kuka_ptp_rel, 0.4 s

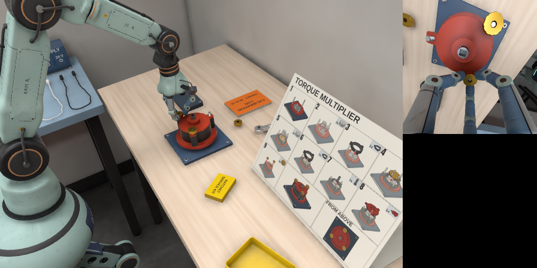R joints -7 11 110 -2 49 -161, 420 54 98, 0 0 -100, -98 18 0, 21, tips 0 -18 146, 16 9 146, -15 9 146. Torso joints 228. Base. Camera 125 -910 791, 27 74 -62, 89 -44 -14

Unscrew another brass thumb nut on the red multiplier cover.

PTP_REL {A1 -0.28, A2 -0.38, A3 0.33, A4 -0.32, A5 -0.19, A6 22.62}
GRIP(30.0)
SET_thumb({thumb_x 0.0, thumb_y -22.5, thumb_z 9.3})
SET_index({index_x 27.0, index_y 16.5, index_z 14.4})
SET_middle({middle_x -27.1, middle_y 14.5, middle_z 14.4})
